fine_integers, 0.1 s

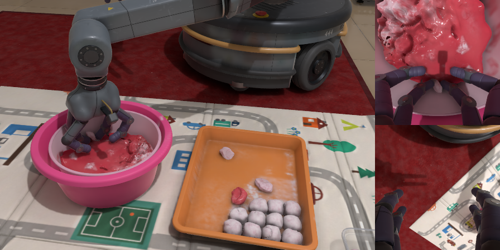R 477 -122 280, 0 0 -100, 0 100 0, 151, tips 22 -87 176, 22 87 176, -22 87 176, -22 -87 176. L 755 200 68, 1 -19 -98, 100 1 1, 47, tips 22 33 156, 22 -33 155, -22 -16 177, -22 16 177. Camera 995 891 593, -49 -66 -56, -80 59 1
47660,-12248,28026,-20,31411,-5,15130,2211,-8744,17599,2211,8723,17605,-2211,8723,17605,-2211,-8724,17605,75531,20036,6789,21073,21262,-1993,4697,2211,3339,15623,2211,-3278,15546,-2211,-1624,17731,-2211,1588,17694

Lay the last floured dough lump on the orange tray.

47670,-12247,27997,-13,31418,-10,15130,2211,-8739,17601,2211,8718,17607,-2211,8718,17607,-2211,-8718,17607,75348,19904,6953,21105,21326,-1970,4723,2211,3350,15618,2211,-3257,15560,-2211,-730,17468,-2211,782,17446
